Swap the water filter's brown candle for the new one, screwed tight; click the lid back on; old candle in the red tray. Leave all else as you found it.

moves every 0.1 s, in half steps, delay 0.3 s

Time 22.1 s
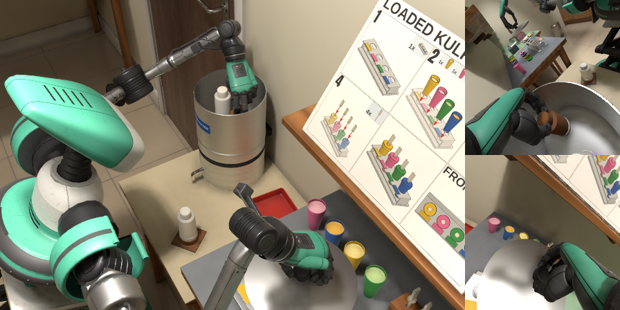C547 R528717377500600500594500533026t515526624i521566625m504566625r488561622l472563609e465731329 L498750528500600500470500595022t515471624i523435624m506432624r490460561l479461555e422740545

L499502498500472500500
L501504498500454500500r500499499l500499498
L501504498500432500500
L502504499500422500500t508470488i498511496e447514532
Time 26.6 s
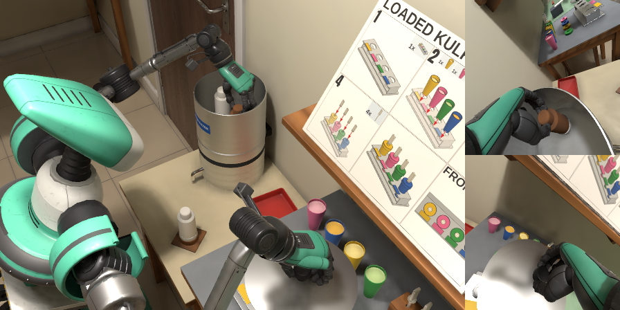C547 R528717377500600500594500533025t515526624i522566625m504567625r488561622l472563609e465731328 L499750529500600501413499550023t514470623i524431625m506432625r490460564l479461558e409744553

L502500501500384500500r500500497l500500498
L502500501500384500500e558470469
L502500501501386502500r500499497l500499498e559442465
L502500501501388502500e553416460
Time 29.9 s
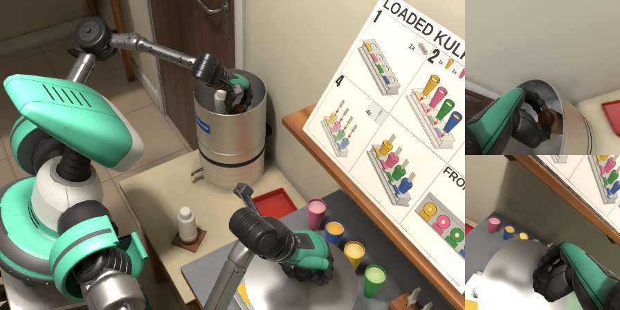C547 R528717377500600500594500533025t515526624i520566625m504566625r488561622l472563609e465731329 L499750528500600501429500429028t513475623i524432625m506432625r490458556l478459551e401703548

L501494502498616499500i500502499
L501498502498616499500
L501496502498616499500t500499499e559536489
L499496502498612499500i500503499
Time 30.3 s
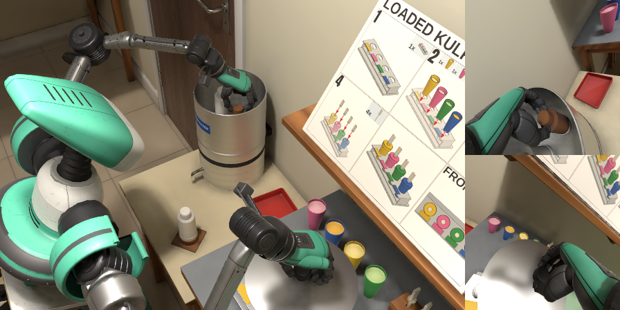C547 R528717377501600500594499533025t515526624i520566625m504566625r488561622l472563609e465731328 L499750528499600501400499510027t513474624i524431625m506432625r490458556l478459551e395712555

L498496501498602499500t500500499m500500499
L498496501498582501500e572506461
L498498501498546501500t500501500i500504499
Lt502502501i499500500r500502510l501502508
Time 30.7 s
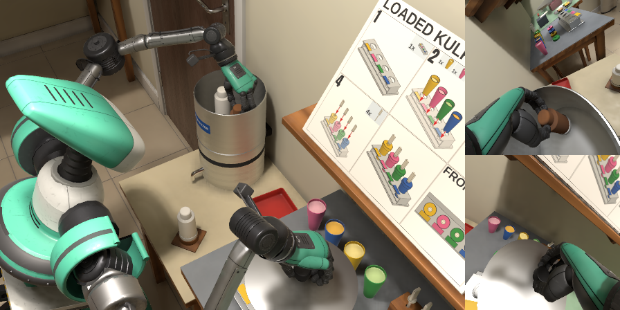C547 R528717377500600500594500533025t515526624i520566625m504566625r488561622l472563609e466732329 L499750529500600502430498572026t513473623i524431625m506432625r490458556l478459551e406720553

Rt500525492 L496500501500502500500t502496500i499501500m500502500r500501509l501502507
Lt503489499i499504500m500505499r500500504l501501503
Lt502486497i499507499m500507498r500500497l500500498
L498500501500496500500t503479493i499511497m500512496r500500497
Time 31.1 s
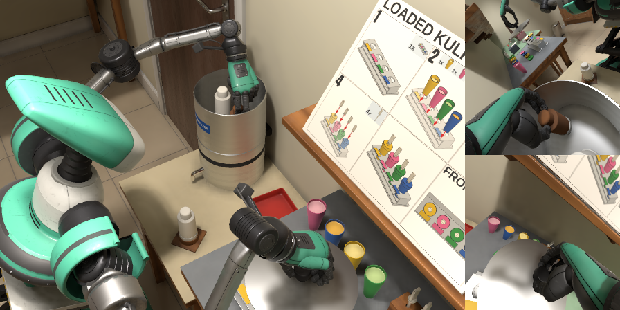C547 R528717377500600500594500533025t515526624i520566625m504566625r488561622l472563609e466731329 L499750529500600500470500595027t513474623i524431624m506432624r490459558l478459553e415721548

L498500501500492500500t503473489i498515495m500515494r500500497l500499498
L498500501500476500500i498514496r500500497l501499498
L498500501502454501500t504472489i498515496m500516494r500499497l501499498
L498500501502426501500t503475491i498514496m499515495r500499497l500499498e434488531
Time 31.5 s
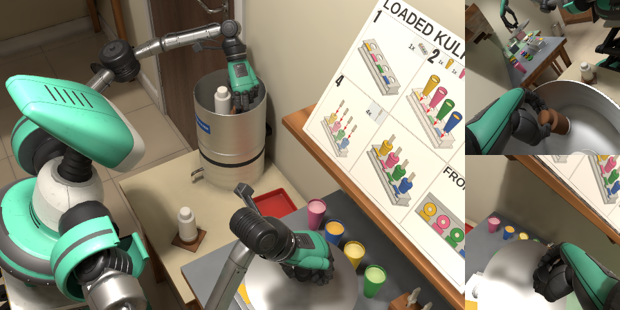C547 R528717377500600500594500533025t514526624i520566625m504567625r488561622l472563609e466731329 L499750529500600500470500595023t515470623i524432625m506432624r490460561l479461555e415721548

L498500499500404500500t504473489i498515495m499516494l500499498
L496502499499392498500t504472489i498515496r500499498e420472527
L498502501499388498500l500499499
L498502501500390500500r499499499
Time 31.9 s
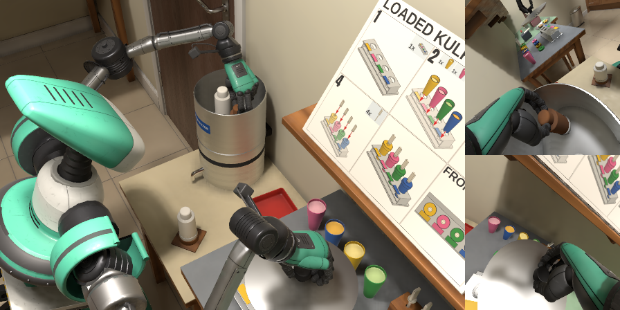C547 R528717377500600500594500533025t514526624i520566625m504567625r488561622l472563609e465731329 L499750529499600501450499586022t514470623i524432625m506432624r490459558l479459553e407720552

L498504501500390500500e480454489
L500504500502390499500
L500504500502388501500e526442466
L501504502502386501500
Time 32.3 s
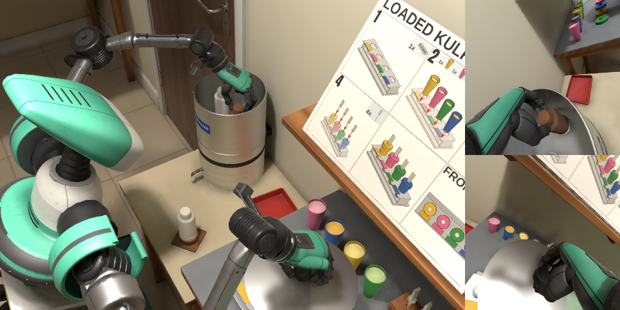C547 R528717377500600500594500533025t514526624i520566625m504567625r488561622l472563609e465731328 L499749528500600500402499521022t514470623i524433625m506433625r490458556l478458551e395714555

L501504502502384501500e563448445
L501504502502384501500
L501504504502384501500e582468429
L499502504502384501500
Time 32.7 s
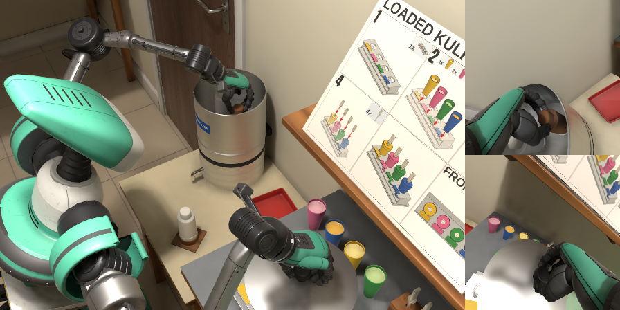C547 R528717377500600500594500533025t514526624i520566625m504567625r488561622l472563609e465731329 L499749528500600500415500447022t515470623i524433625m506433624r490458556l478458551e399703549

L499502504502384501500
L501502504501390502500e580512430
L501502504501402502500i497513496m500513495r500499500
L499502504501428502500
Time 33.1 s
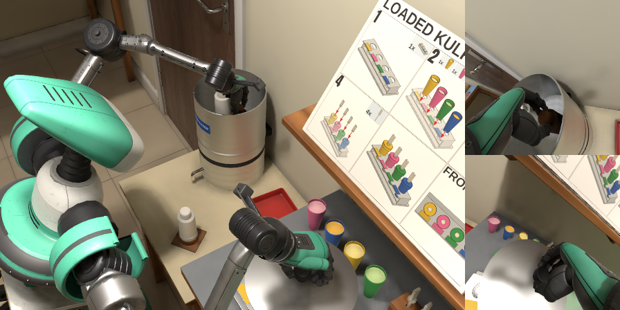C547 R528717377500600500595500533025t514526624i520566625m504567625r488561622l472563609e465731329 L499749528501600500479500402022t515471624i524434625m506434624r490458556l478458551e414697536

L497502505501464502500
L497502503
L497502503500498500500t505472489i499512496
hold
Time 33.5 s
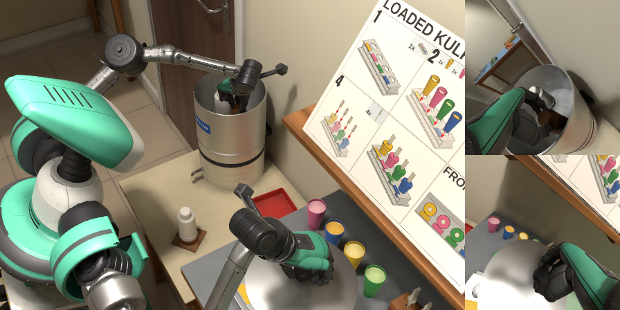C547 R528717377500600500594500533025t514526624i520566625m504567625r488561622l472563609e465731329 L500749528500600500544500410022t514471623i523434625m506434624r490457556l478458551e428700525

hold
L499500502500500500500
hold
hold
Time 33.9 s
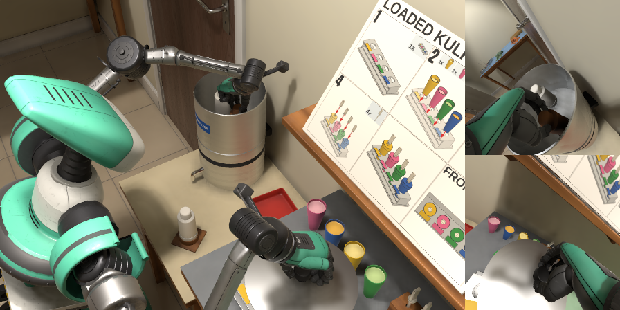C547 R528717377500600500594500533025t514526624i520566625m504567625r488561622l472563609e465731329 L500749528501600501549500413022t514472623i524434625m506434624r490457556l478458551e428701524

hold
L499500502501508502500t505475491i498510497m500510496
L499502502499516502500t502489497i499504499m500504498
L497502505499534502500t499500500i500499500m500499500
L499502504498556501500t499501500
Rt502525492i500487496 L499502502500582500500t499501500i500498500m500498500e445482549
L499504502500602500500t499501499i500497500m500497500
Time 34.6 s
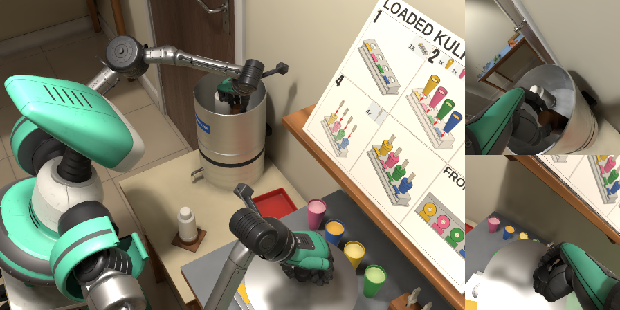C547 R528717377500600500594500533025t514526624i520566625m504567625r488561622l472563609e465731329 L499749528500600501542501409023t515472624i524434625m506434624r490457556l478458551e428700524

L496502501498612501500i500499500e417492567
L496500499498616501500m500499500
L498498499498616501500t499498500i500501500
L499498498500616500500m500501500e423538566
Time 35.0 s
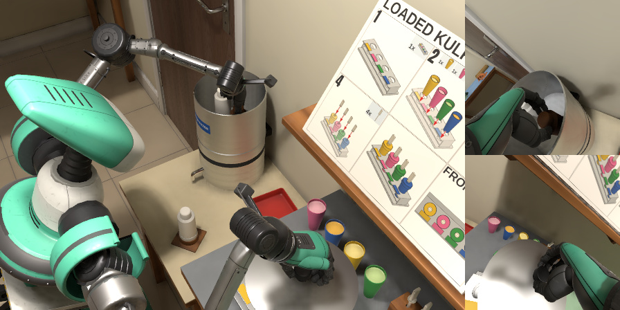C547 R528717377500600500594500533025t514526624i521566625m504567625r488561622l472563609e465731329 L500750528500600501495501400029t515476624i524432625m506432624r490457556l478458551e418698534

L499498498499616498500t500500501r500501502l500501501
L499498498498616499500t502497500i499501500r500503509l501503508e445550547
L498498501498614499500t501501501i500498501m500499501r500502506l501502505
L500496500498612499500l500501503
